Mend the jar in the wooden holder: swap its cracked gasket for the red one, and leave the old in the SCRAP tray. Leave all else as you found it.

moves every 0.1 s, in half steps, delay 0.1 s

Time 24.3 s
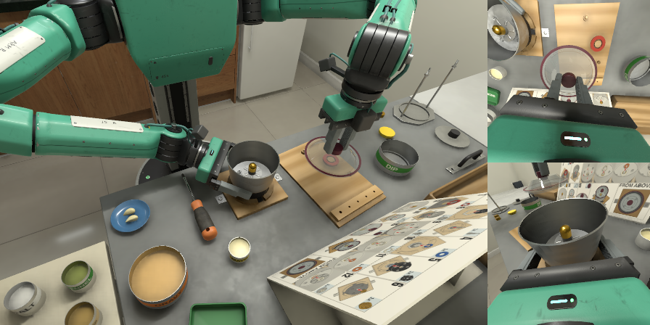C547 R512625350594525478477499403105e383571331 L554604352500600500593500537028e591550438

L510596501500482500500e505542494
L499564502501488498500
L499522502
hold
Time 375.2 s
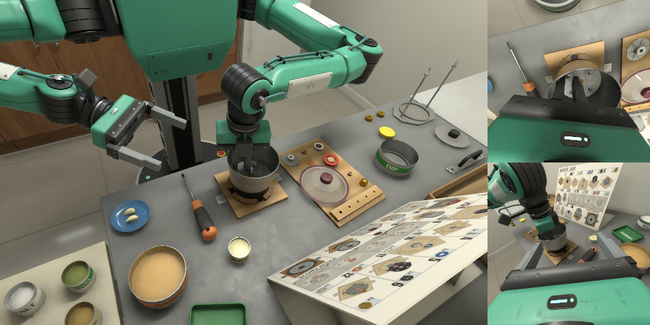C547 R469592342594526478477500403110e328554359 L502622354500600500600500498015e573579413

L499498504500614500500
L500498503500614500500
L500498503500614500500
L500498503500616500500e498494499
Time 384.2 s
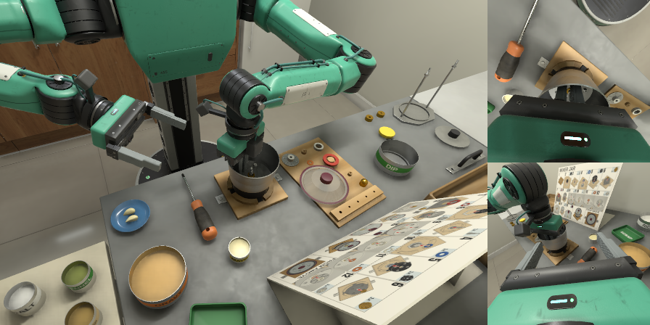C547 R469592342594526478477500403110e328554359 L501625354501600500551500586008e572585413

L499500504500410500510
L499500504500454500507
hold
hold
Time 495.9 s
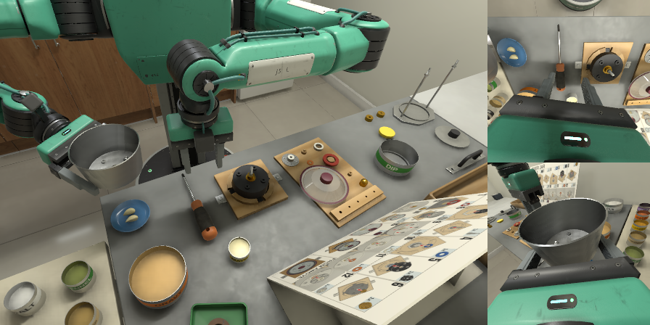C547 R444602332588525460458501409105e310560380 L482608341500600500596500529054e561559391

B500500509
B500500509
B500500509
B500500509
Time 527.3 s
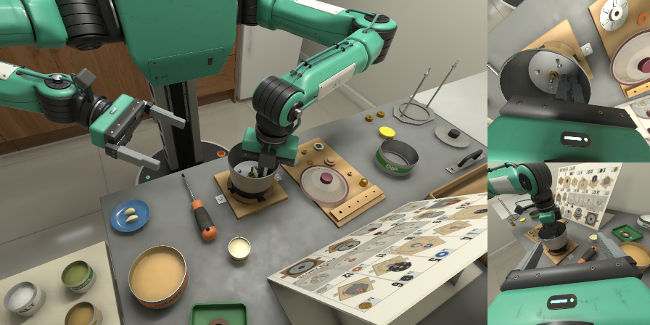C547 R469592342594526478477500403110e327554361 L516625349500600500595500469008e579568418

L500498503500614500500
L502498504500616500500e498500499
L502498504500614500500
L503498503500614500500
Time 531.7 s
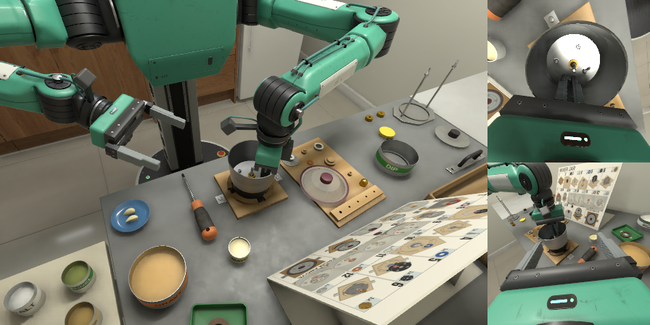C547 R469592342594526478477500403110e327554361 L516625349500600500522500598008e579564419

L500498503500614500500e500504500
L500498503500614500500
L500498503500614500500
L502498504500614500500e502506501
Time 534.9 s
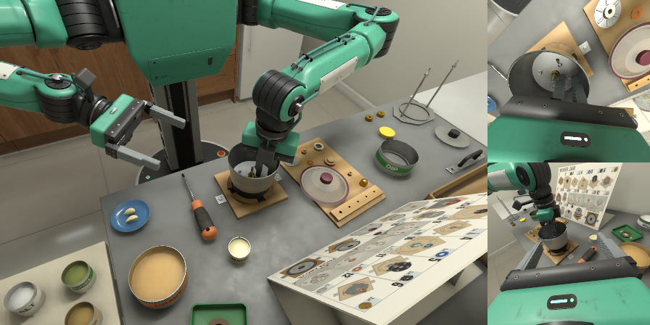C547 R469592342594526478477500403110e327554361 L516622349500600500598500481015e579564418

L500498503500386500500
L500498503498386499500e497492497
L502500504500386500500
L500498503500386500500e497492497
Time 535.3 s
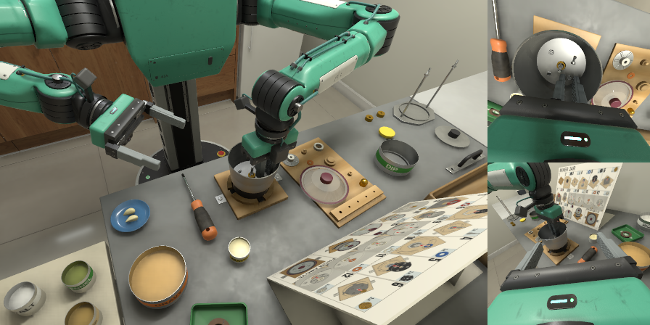C547 R469592342594526478477500403110e327554361 L516622349500600500580500560015e579563418

L500498503500384500500
L500496503500386500500e499488502
L503504503499410502500
L504514501498456499500
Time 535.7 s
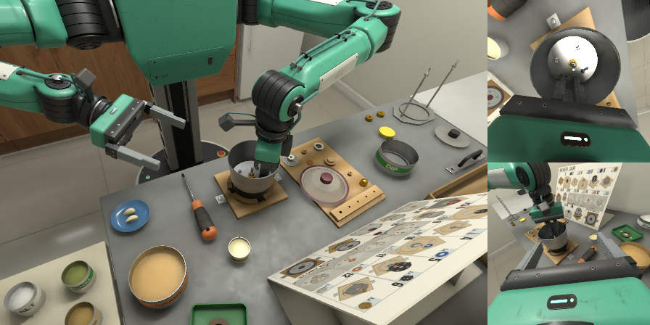C547 R469592342594526478477500403110e327554361 L516622349500600500510500599015e578561418

L504518501500488500500
hold
hold
L500498503
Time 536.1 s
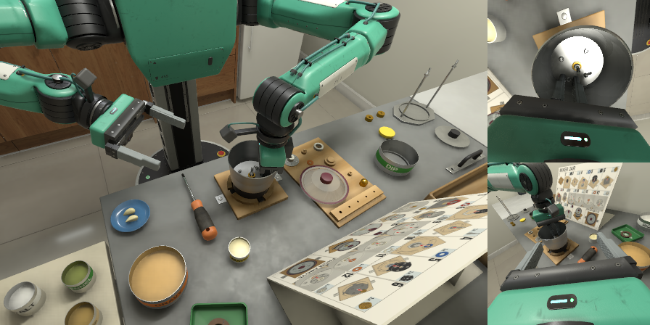C547 R469592342594526478477500403110e327554361 L516625349500600500499500600015e579562418

hold
L500498503500500500485
hold
hold
hold
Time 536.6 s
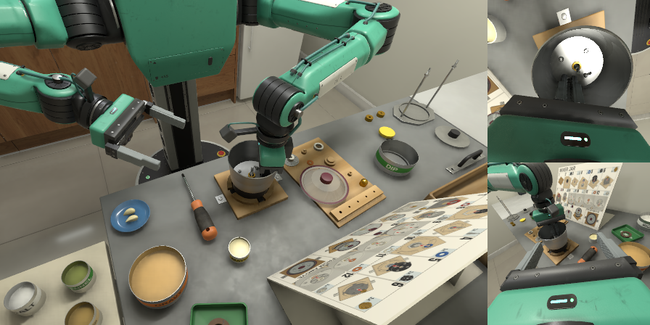C547 R469592342594526478477500403110e327554361 L516625349500600500499500600008e579562418

L502498501498524499500
L502498501500570500500
L500498503500602500500e502504501
L502498504499612502500
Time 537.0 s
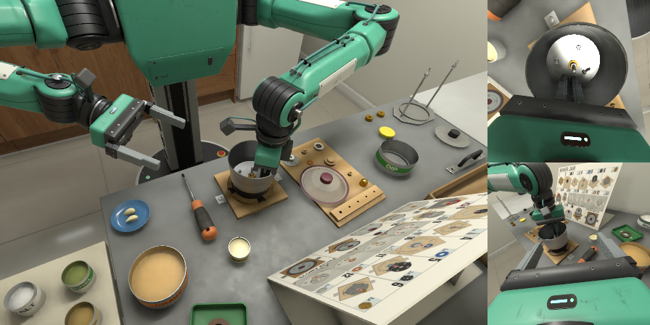C547 R469592342594526478477500403110e327554361 L516625349500600500531500595008e579563418

L502498504500614500500
L502498504500614500500e498510496
L500498503500614500500
L500498503500614500500
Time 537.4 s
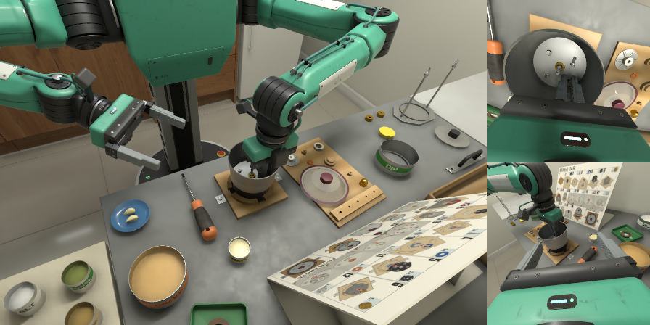C547 R469592342594526478477500403110e327554361 L516625349500600500591500541008e579564418

L500498503500614500500e498506499
L502498504500614500500
L502498504500616500500
L503498503500616500500e498502499
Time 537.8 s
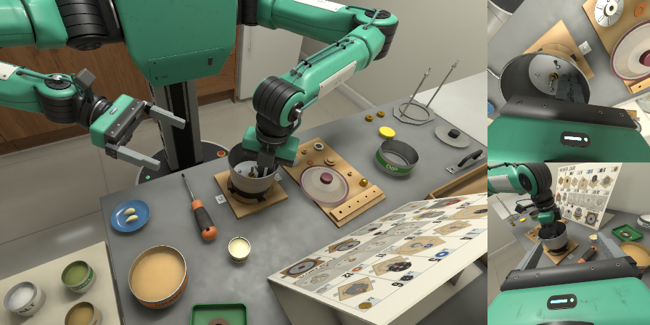C547 R469592342594526478477500403110e327555361 L516625349500600500592500460008e579566418

L500498503500614500500
L500498503500614500500
L500498503500616500500e498504499
L503498503500616500500
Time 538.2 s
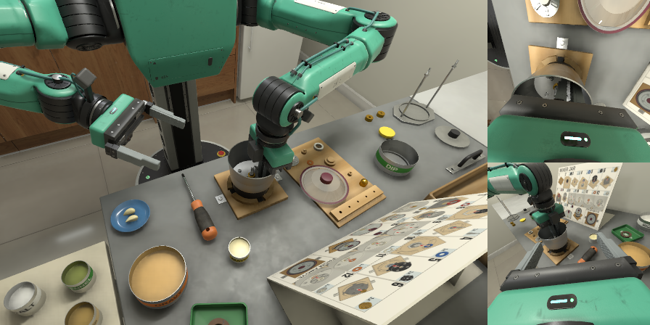C547 R469592342594526478477500403110e327554361 L516625349500600500531500405008e579567418

L503498503500616500500
L503498503500614500500e497506495
L502498504500588500510
L500498503500544500507
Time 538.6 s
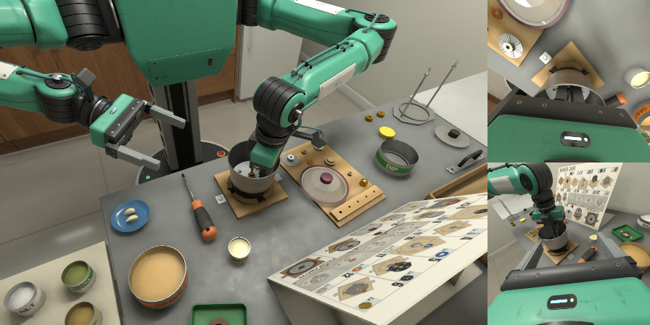C547 R469592342594526478477500403110e327554361 L516625349500600500451500413008e579568418

L500498503
hold
L500492503
L497480503
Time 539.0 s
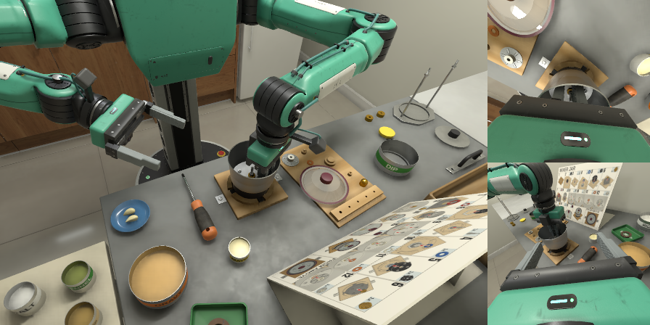C547 R469592342594526478477500403110e327554360 L516625349500600501442500418015e579568418

L496478505498476499500
L497488503498432499500e495490496
L500496503500398500500e497494497
L502498501500386500500
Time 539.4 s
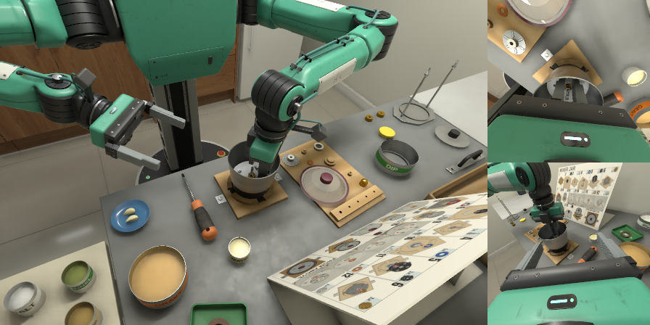C547 R469592342594526478477500403110e327554360 L516622349500600500462500408015e579566418

L502498504500386500500e497496497
L500498503500386500500
L500498503500386500500e497494497
L500498503499384502500
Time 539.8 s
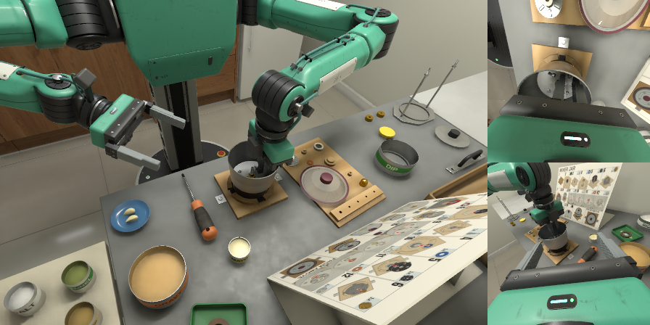C547 R469592342594526478477500403110e327554361 L516622349500600500542500409015e579565418

L500498503499386502500e498494499
L500498503500386500500
L502498501500386500500e495492496
L500500503500384500500
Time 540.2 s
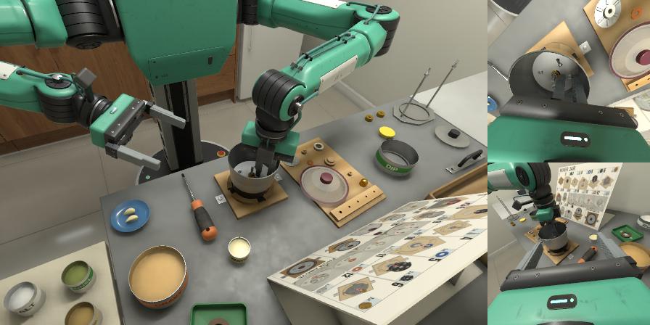C547 R469592342594526478477500403110e327554360 L515622349500600500596500471015e579563418

L500498503500384500500e497494497
L500498503500386500500
L502498501500386500500e499488502
L500498503500386500500
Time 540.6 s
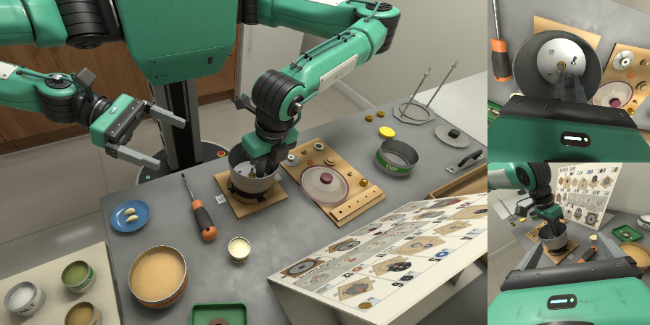C547 R469592342594526478477500403110e327554360 L516622349500600500580500561015e579562418

L500496503500386500500
L500498503500386500500e497494497
L503506503498410499500
L504516501498456499500
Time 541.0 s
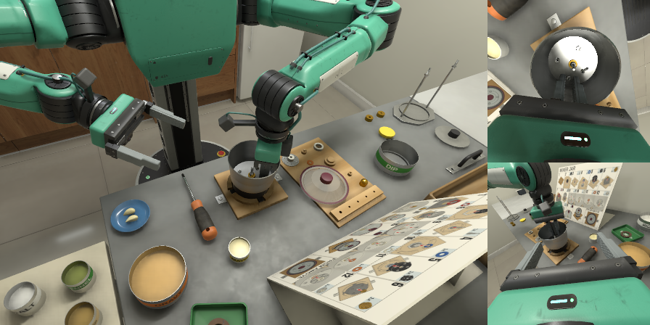C547 R469592342594526478477500403110e327554361 L516622349500600500510500599015e578560418

L504518501499488502500
L503510503
hold
hold
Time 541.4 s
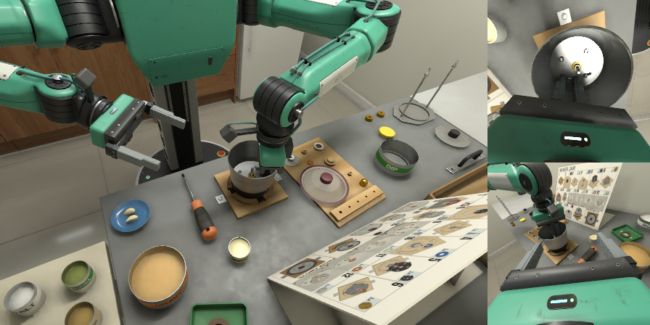C547 R469592342594526478477500403110e327554361 L516626349500600500499500600015e579561419

hold
L502498501500500500485
hold
hold
hold
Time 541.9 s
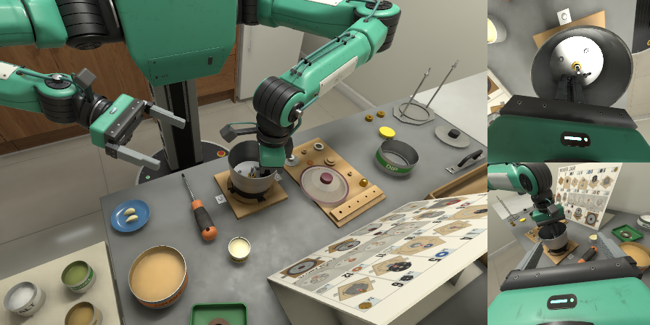C547 R469592342594526478477500403110e327554361 L516625349500600500499500600008e579561419

L500498503500524500500
L500498503500570500500e498502499
L500498503500602500500
L500498503500612500500
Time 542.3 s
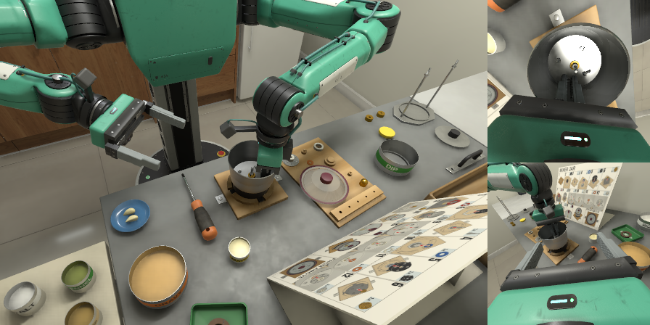C547 R469592342594526478477500403110e327554361 L516625349500600500522500598008e579561419

L500498503500614500500e498510496
L500498503500614500500
L500498503500614500500
L502498504500614500500e500504500
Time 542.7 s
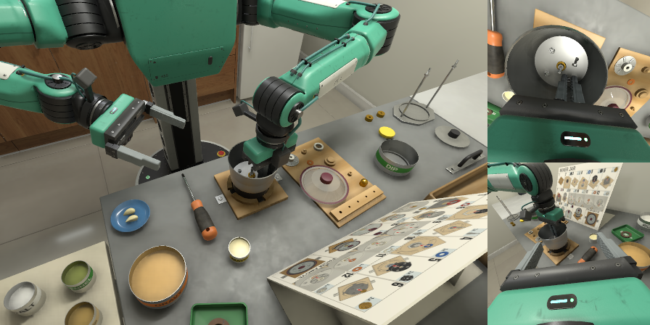C547 R469592342594526478477500403110e327554360 L516625349500600500586500550008e579563418

L502498504500616500500
L502498504500614500500
L502498504500614500500e500506500
L502498504500614500500
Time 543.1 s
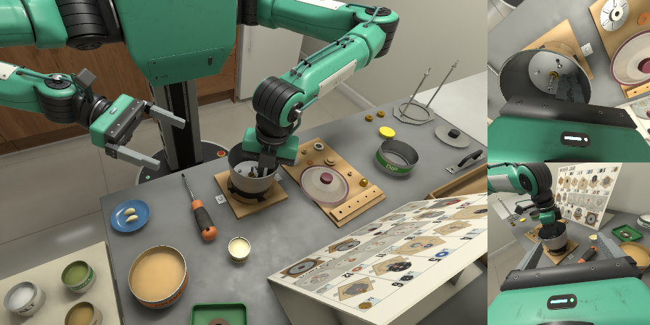C547 R469592342594526478477500403110e327554361 L516625349500600500595500469008e579565418

L500498503500616500500
L503498503500616500500e497510495
L503498503500616500500
L502498504500614500500e498500499
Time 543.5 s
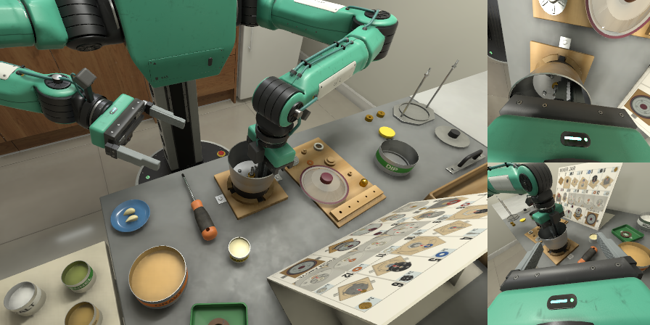C547 R469592342594526478477500403110e327554361 L516626349500600500550500414008e579566418

L502498504500614500500
L502498504501616498500
L502496504500590500510
L500496503500544500507
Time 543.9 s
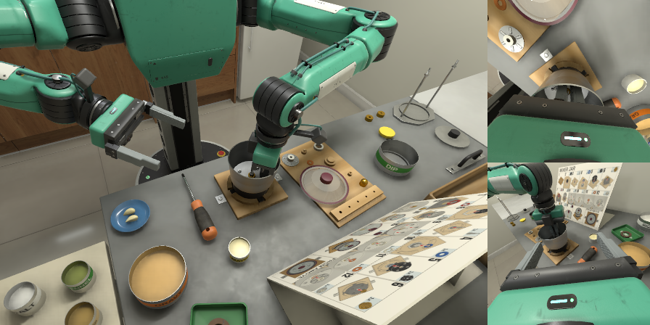C547 R469592342594526478477500403110e327554361 L516626349500600500459500409008e579567418

hold
hold
L500494503500500500500
L497482503
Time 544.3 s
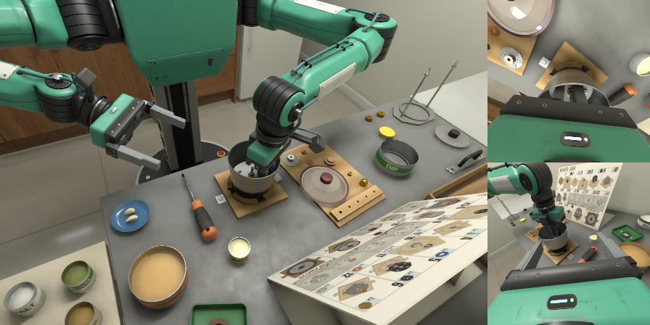C547 R469592342594526478477500403110e327554361 L516625349500600500442500418015e579567418

L497478503500474500500e495484496
L497486503500430500500e495486496
L500496503500398500500e497492497
L500500503500388500500
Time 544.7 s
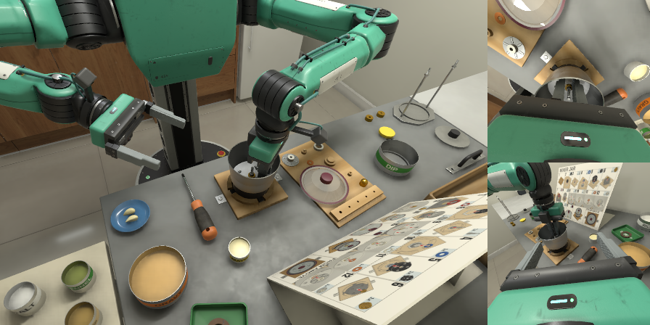C547 R469592342594526478477500403110e327554361 L516622349500600500454500411015e579565418

L502498501500386500500
L500498503500384500500e497494497
L500498503500386500500
L500496503498386499500e498492499
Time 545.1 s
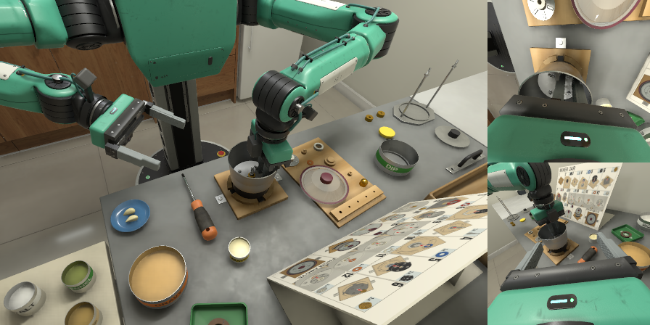C547 R469592342594526478477500403110e327554361 L516622349500600501543501409015e579564418

L502500504500386500500
L502498504500384500500e499488502
L500500503500384500500
L499496502500386500500
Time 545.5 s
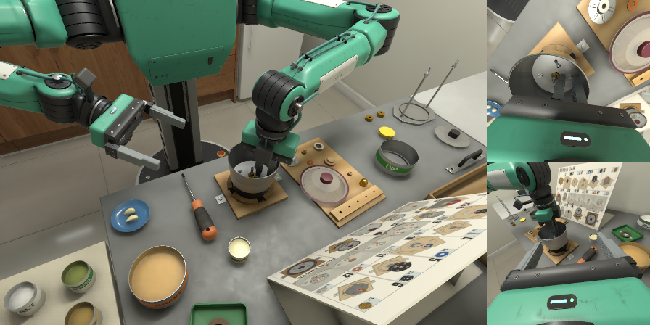C547 R469592342594526477477500403110e327554361 L516623349500600500596500471015e579562418

L502498501500386500500e498494499
L503498503500386500500
L500498503500384500500
L500498503499384502500e499488502
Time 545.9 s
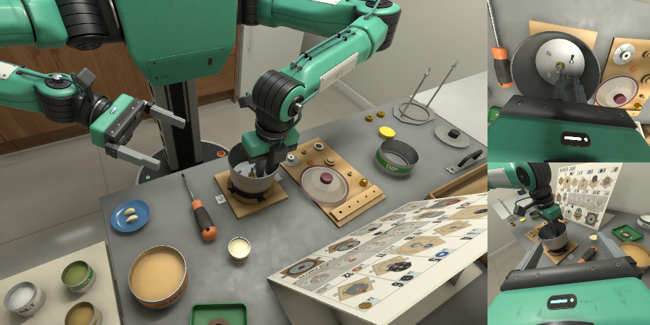C547 R469592342594526478477500403110e327554361 L516622349500600500586500552015e578560418

L500498503498386499500
L500498503500386500500
L502504501500412500500
L504516501500456500500
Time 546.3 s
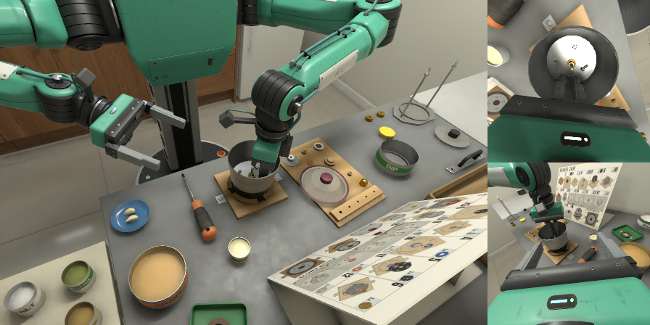C547 R469592342594526478477500403110e327554361 L516622349500600500518500598015e578558418

L506520502
hold
hold
hold
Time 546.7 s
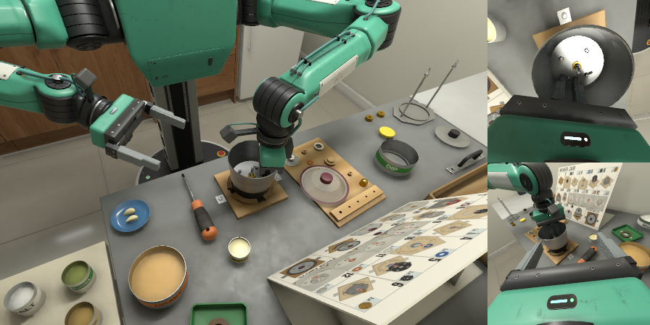C547 R469592342594526478477500403110e327554361 L516626349500600500499500600015e578560418

L500498503500500500485
hold
hold
hold
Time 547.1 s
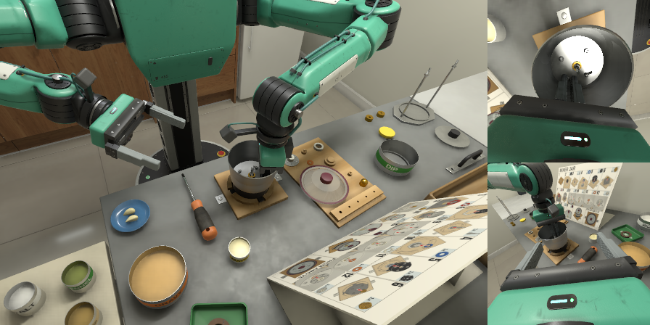C547 R469592342594526478477500403110e327554361 L516625349500600500499500600008e578559418

L500498503499526502500e498496499
L500498503499570502500
L500498503500602500500
L500498503500612500500
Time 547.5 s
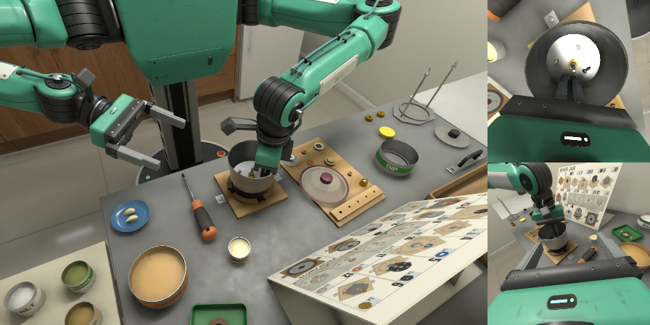C547 R469592342594526478477500403110e327554361 L516625349500600500531500595008e578559419

L500498503500614500500e498512496
L500498503500614500500
L500498503500614500500e500504500
L500498503500614500500
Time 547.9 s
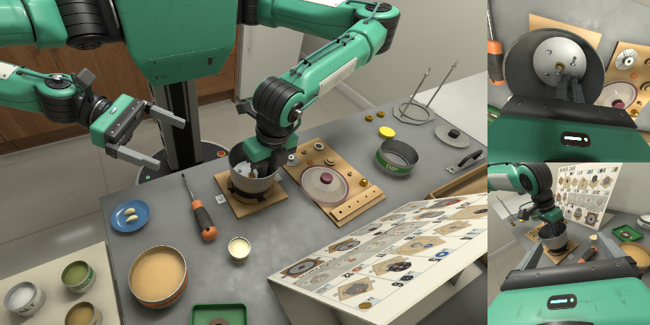C547 R469592342594526478477500403110e327554361 L516625349500600500591500541008e579562418

L502498504500616500500
L502498504500616500500e500512497
L502498504502614501500
L502498504502614501500e500502500
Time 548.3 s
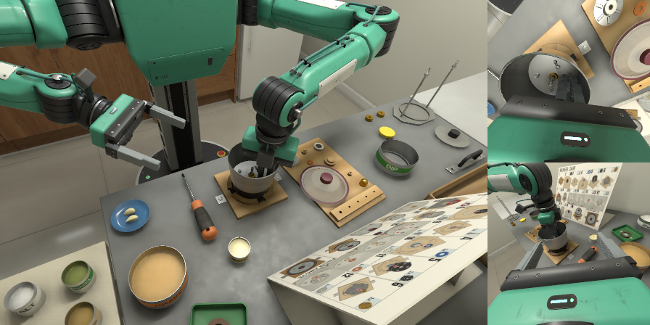C547 R469592342594526478477500403110e327554361 L516625349500600500595500469008e579564418

L503498503500614500500
L503498503500614500500
L503498503500614500500e497510495
L503498503500614500500
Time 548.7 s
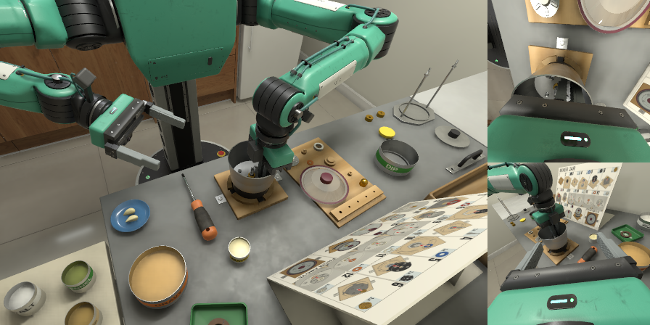C547 R469592342594526478477500403110e327554361 L516625349500600500531500405008e579565418

L503498503500614500500e498500499
L503498503500614500500
L503498503498590499510
L503498503498546499507
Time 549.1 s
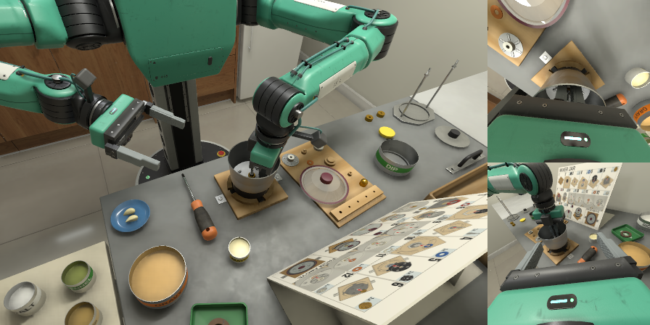C547 R468592342594526478477500403110e327555361 L516625349500600501459500409008e579566418

L500498503500512500500
hold
L499492502
L497480503
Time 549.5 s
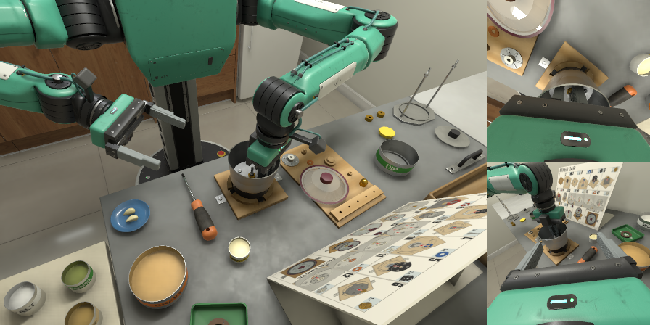C547 R469592342594526478477500403110e327554361 L516625349500600500442500419015e579566418

L496478505500474500500
L496486505500430500500e495490496
L500496503500398500500e497490497
L502498501500388500500
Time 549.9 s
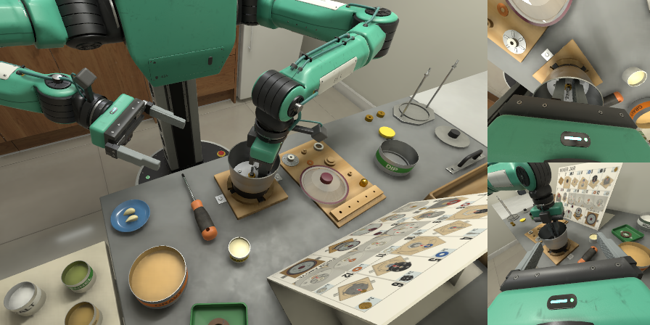C547 R469592342594526478477500403110e327554361 L515622349500600501462501407015e579564418

L502498501500386500500e497496497
L500498503500384500500
L500498503500384500500e499488502
L502498504500386500500
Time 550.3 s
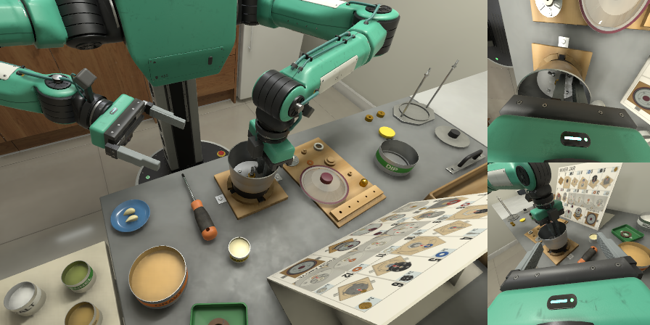C547 R469592342594526478477500403110e327554361 L515622349500600500552501415015e579563418

L500498503500386500500
L500498503500386500500
L500500503500386500500e497492497
L500498503500384500500
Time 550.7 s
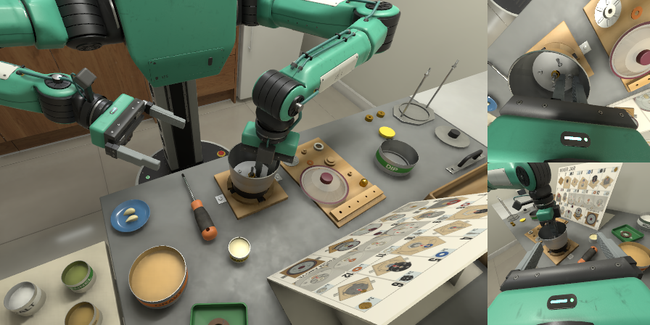C547 R469592342594526478477500403110e327554361 L516622349500600500598500481015e579561418

L500498503500386500500
L500498503500386500500e496488499
L502498501500386500500
L502498501500386500500
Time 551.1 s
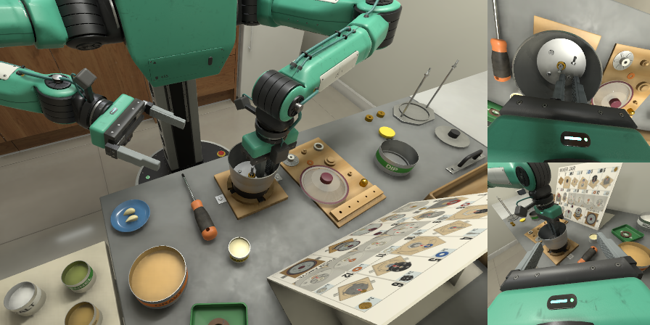C547 R469592342594526478477500403110e327554361 L516622349500600500580500561015e578559418

L500498503500386500500e497492497
L500498503500386500500
L502504504498410499500
L503518503500454500500
